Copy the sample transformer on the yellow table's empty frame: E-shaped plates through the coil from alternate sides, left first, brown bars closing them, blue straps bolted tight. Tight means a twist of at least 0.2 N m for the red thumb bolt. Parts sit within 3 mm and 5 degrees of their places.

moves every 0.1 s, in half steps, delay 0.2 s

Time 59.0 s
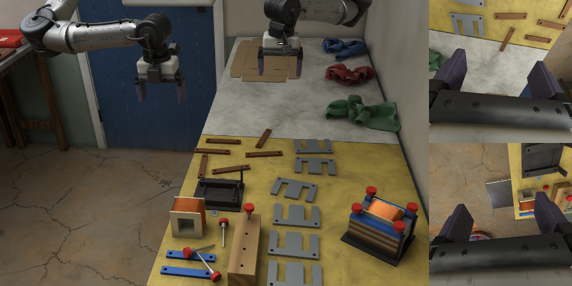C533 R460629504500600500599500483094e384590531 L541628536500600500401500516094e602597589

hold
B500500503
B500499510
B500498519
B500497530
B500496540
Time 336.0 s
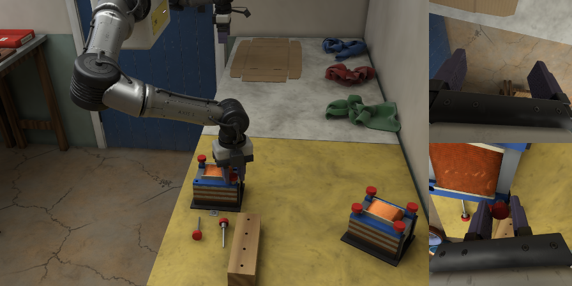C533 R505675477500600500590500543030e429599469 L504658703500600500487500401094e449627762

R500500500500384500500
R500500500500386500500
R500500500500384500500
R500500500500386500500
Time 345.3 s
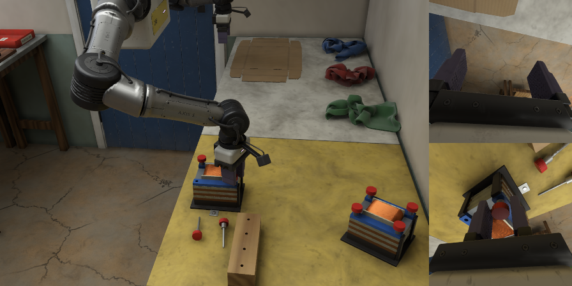C533 R505676477500600500464500407030e430599469 L504658703500600500487500401094e449627762

R500500500500472500500
hold
R500500500500500500470
hold
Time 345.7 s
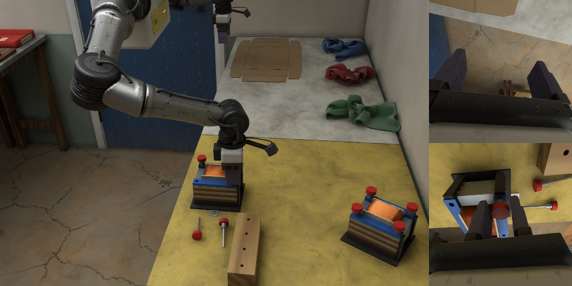C533 R505676477500600500494500400030e430599469 L504658703500600500487500401094e449627762

hold
hold
hold
hold
hold
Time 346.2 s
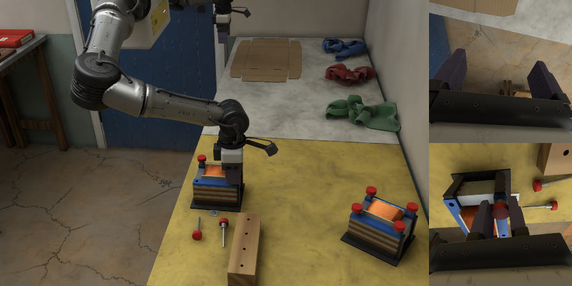C533 R505676477500600500494500400024e430599469 L504658703500600500487500401094e449627762

hold
R500500500500546500500
R500500500500592500500
R500500500500614500500
R500500500500614500500
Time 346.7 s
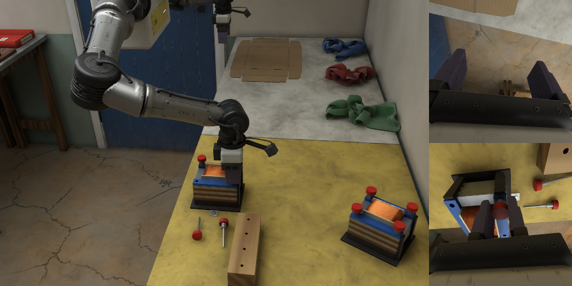C533 R505676477500600500473500404023e430599469 L504658703500600500487500401094e449627762

R500500500500614500500e504492498
R500500500500614500500
R500500500500614500500
R500500500500616500500
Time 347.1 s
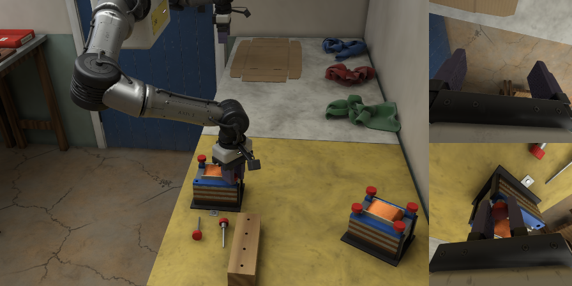C533 R505676477500600500412500453023e430598469 L504658703500600500487500401094e449628762

R500500500500616500500
R500500500500616500500
R500500500500614500500
R500500500500614500500
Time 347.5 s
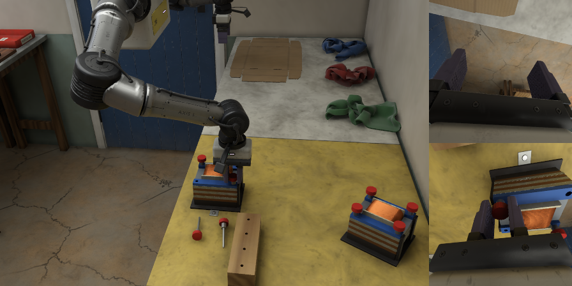C533 R505676477500600500406500533023e430599469 L504658703500600500487500401094e449627762

R500500500500614500500
R500500500500614500500
R500500500500614500500
R500500500500616500500
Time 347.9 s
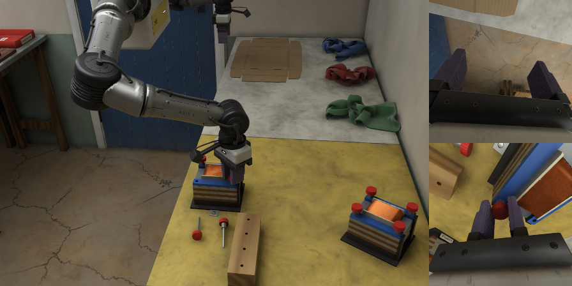C533 R505676477500600500460500591023e430599469 L504658703500600500487500401094e449627762

R500500500500616500500
R500500500500614500500
R500500500500614500500
R500500500500614500500
